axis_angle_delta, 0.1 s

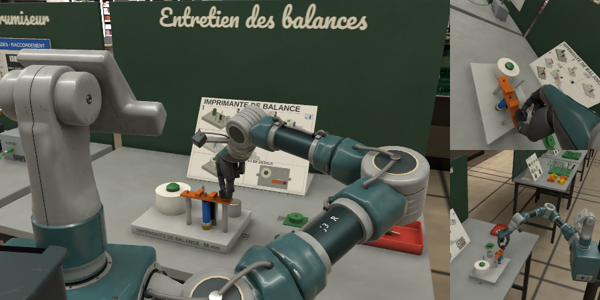R 583 -120 146, 1 1 -100, 92 39 1, 12, tips 13 28 124, 16 66 126, 7 44 70, -10 41 62, -21 40 56. Base. Camera -319 -221 572, 94 11 -33, 11 -99 0

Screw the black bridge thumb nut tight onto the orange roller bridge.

position: -0.1 0.1 -0.1; rotation: -0.01 0.02 -1.00 24.5; gripper: 0.0; thumb: 0.4 1.5 -0.4; index: 0.2 -1.5 -0.4; middle: 0.0 0.0 -0.3; ring: 0.0 0.0 -0.3; little: 0.0 -0.1 -0.1
base: 0.0 0.0 0.0
